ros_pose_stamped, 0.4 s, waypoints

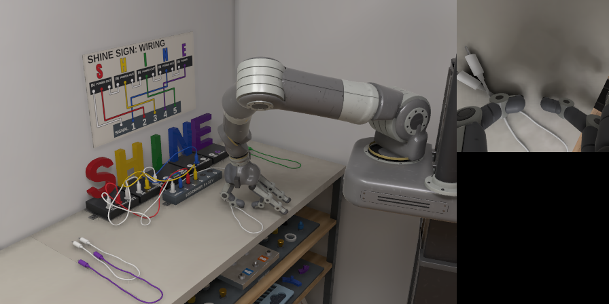R 479 -96 7, -10 -19 -98, -99 -5 11, 22, tips 0 -24 158, 30 123 159, 0 22 160, -30 125 157. Base. Camera 57 1248 804, 31 -86 -40, -94 -34 -1
pose: {position: {x: 0.4791, y: -0.0962, z: 0.0073}, orientation: {x: 0.722, y: -0.683, z: 0.027, w: 0.104}}
gripper: {position: 0.0224}
thumb: {thumb_x: 0.0000, thumb_y: -0.0238, thumb_z: 0.1580}
index: {index_x: 0.0303, index_y: 0.1227, index_z: 0.1588}
middle: {middle_x: 0.0000, middle_y: 0.0219, middle_z: 0.1600}
ring: {ring_x: -0.0303, ring_y: 0.1248, ring_z: 0.1568}
base: {forward: 0.0000, left: 0.0000, turn_left: 0.000}

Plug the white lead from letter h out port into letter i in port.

pose: {position: {x: 0.4549, y: -0.0360, z: 0.0075}, orientation: {x: 0.723, y: -0.683, z: 0.024, w: 0.104}}
thumb: {thumb_x: 0.0000, thumb_y: -0.0236, thumb_z: 0.1581}
index: {index_x: 0.0303, index_y: 0.1252, index_z: 0.1571}
middle: {middle_x: 0.0000, middle_y: 0.0217, middle_z: 0.1598}
ring: {ring_x: -0.0303, ring_y: 0.1250, ring_z: 0.1566}
